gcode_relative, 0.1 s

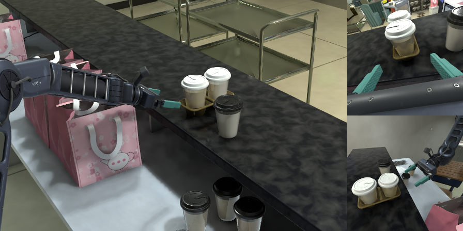R 325 870 1147, 61 68 -41, 74 -67 0, 110. Camera 698 -558 1884, -21 85 -48, 98 21 -5

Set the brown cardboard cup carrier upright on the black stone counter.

M2
